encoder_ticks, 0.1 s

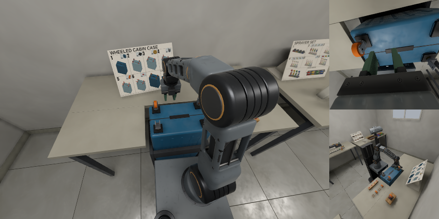R joints -12 11 106 1 63 10, 464 90 143, 0 1 -100, 4 -100 -1, 37. Torso joints 389. Base. Head -5 52. Camera 15 160 609, 61 -6 -79, -9 -100 0
1908,2175,3253,2056,2759,2159,37,389,0,0,2048,1988,2640

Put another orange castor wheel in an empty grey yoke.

1994,2160,3274,2053,2756,2075,37,389,0,0,2048,1987,2640
